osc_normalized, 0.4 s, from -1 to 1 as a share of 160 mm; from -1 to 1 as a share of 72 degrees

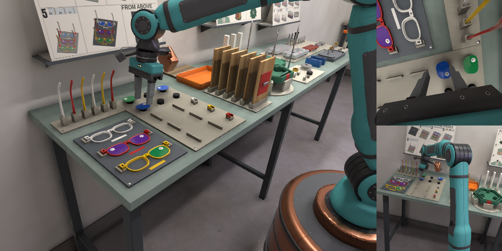R 822 -108 814, 8 11 -99, 76 -65 -1, 49. Camera 669 657 1173, 0 -86 -51, -100 -4 6

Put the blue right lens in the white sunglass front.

[0.004, -0.020, 0.001, 0.000, 0.000, 0.000, 0.11]
